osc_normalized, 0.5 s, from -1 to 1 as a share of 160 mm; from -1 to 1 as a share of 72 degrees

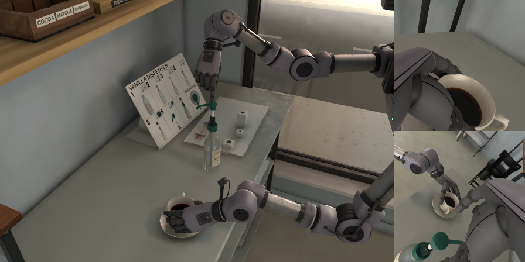R 645 20 1125, 0 0 -100, -3 100 0, 51, tips 15 2 124, 25 91 126, 5 44 75, -11 40 66, -27 38 59. L 661 320 847, 63 -53 -57, -64 -77 0, 86, tips 15 4 125, 25 -100 126, 5 -94 125, -15 -91 121, -37 -90 109. Base. Camera 389 1059 1694, 24 -79 -57, -96 -29 0

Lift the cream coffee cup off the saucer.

[0.000, 0.000, 0.000, 0.000, 0.000, 0.000, -0.06, 0.000, 0.000, 0.000, 0.000, 0.000, 0.000, 0.000, 0.000, 0.000, 0.000, 0.000, 0.000, 0.000, 0.000, 0.000, -0.002, -0.002, 0.245, 0.000, 0.000, 0.000, -0.48, 0.000, 0.000, 0.000, 0.000, 0.000, 0.000, 0.000, 0.000, 0.000, 0.000, 0.000, 0.000, 0.000, 0.000, 0.000, 0.000, 0.000, 0.000]
